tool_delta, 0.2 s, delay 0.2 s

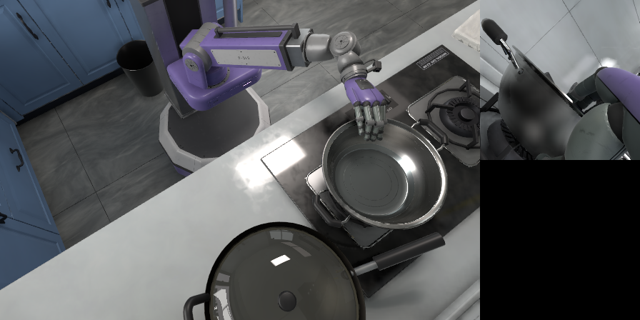R 306 668 383, 5 71 -71, 20 -70 -69, 53, tips 15 14 122, 21 82 123, 4 81 123, -13 82 120, -27 82 106. Camera 1574, -3 91 42, 100 3 0

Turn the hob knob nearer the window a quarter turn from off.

R499525441517501501507t500497500i500503500m500504500r500503500l499505499
